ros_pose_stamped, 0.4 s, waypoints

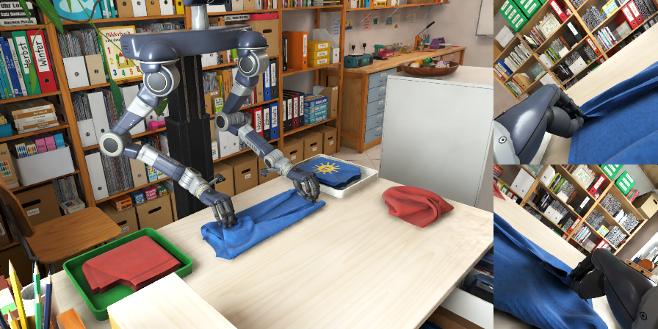R 367 -167 44, 58 -1 -81, 81 -1 58, 0, tips 15 38 124, 22 51 126, 4 52 126, -12 47 121, -28 49 109. L 443 167 31, 58 -1 -81, -81 1 -58, 0, tips 16 -35 123, 21 -49 125, 3 -46 125, -13 -47 122, -27 -49 109. Base. Camera 1251 -853 717, -70 61 -38, 67 74 -5
right_pose: {position: {x: 0.3667, y: -0.1670, z: 0.0445}, orientation: {x: 0.678, y: 0.668, z: 0.214, w: 0.220}}
right_gripper: {position: 0.0000}
right_thumb: {thumb_x: 0.0146, thumb_y: 0.0381, thumb_z: 0.1243}
right_index: {index_x: 0.0224, index_y: 0.0508, index_z: 0.1259}
right_middle: {middle_x: 0.0041, middle_y: 0.0515, middle_z: 0.1259}
right_ring: {ring_x: -0.0123, ring_y: 0.0467, ring_z: 0.1214}
right_little: {little_x: -0.0280, little_y: 0.0488, little_z: 0.1087}
left_pose: {position: {x: 0.4434, y: 0.1675, z: 0.0312}, orientation: {x: -0.668, y: 0.678, z: -0.220, w: 0.213}}
left_gripper: {position: 0.0000}
left_thumb: {thumb_x: 0.0156, thumb_y: -0.0353, thumb_z: 0.1235}
left_index: {index_x: 0.0212, index_y: -0.0490, index_z: 0.1252}
left_middle: {middle_x: 0.0025, middle_y: -0.0458, middle_z: 0.1253}
left_ring: {ring_x: -0.0127, ring_y: -0.0470, ring_z: 0.1217}
left_little: {little_x: -0.0274, little_y: -0.0487, little_z: 0.1089}
base: {forward: 0.0000, left: 0.0000, turn_left: 0.000}

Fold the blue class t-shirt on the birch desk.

right_pose: {position: {x: 0.3647, y: -0.1671, z: 0.0423}, orientation: {x: 0.678, y: 0.667, z: 0.216, w: 0.221}}
right_thumb: {thumb_x: 0.0187, thumb_y: 0.0708, thumb_z: 0.1085}
right_index: {index_x: 0.0184, index_y: 0.0303, index_z: 0.1159}
right_middle: {middle_x: 0.0047, middle_y: 0.0425, middle_z: 0.1202}
right_ring: {ring_x: -0.0123, ring_y: 0.0466, ring_z: 0.1214}
right_little: {little_x: -0.0278, little_y: 0.0487, little_z: 0.1087}
left_pose: {position: {x: 0.4436, y: 0.1678, z: 0.0300}, orientation: {x: -0.667, y: 0.678, z: -0.221, w: 0.216}}
left_thumb: {thumb_x: 0.0187, thumb_y: -0.0651, thumb_z: 0.1097}
left_index: {index_x: 0.0190, index_y: -0.0299, index_z: 0.1154}
left_middle: {middle_x: 0.0054, middle_y: -0.0376, middle_z: 0.1207}
left_little: {little_x: -0.0271, little_y: -0.0491, little_z: 0.1087}
